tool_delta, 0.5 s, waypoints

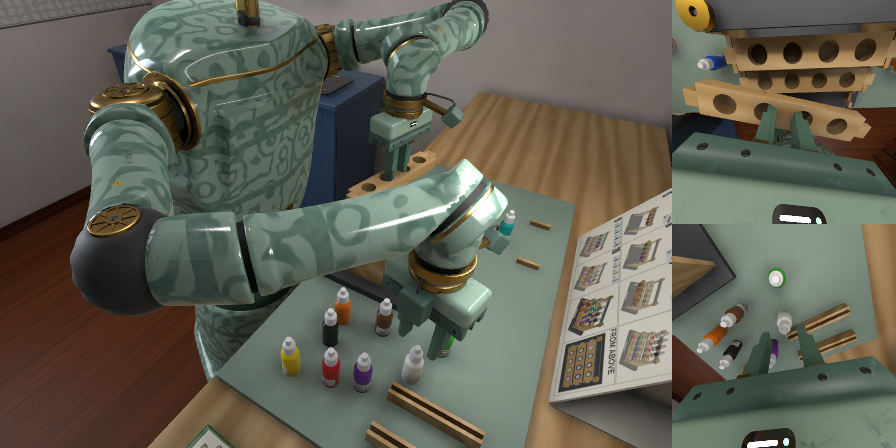R 116 420 292, 0 100 1, 68 0 -73, 36. L 116 368 610, 1 100 1, -73 1 -68, 20. Base. Camera 1347, 1 63 78, 100 -2 0

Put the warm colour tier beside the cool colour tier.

R499500499499500499500 L484545567499500469480 B500500500
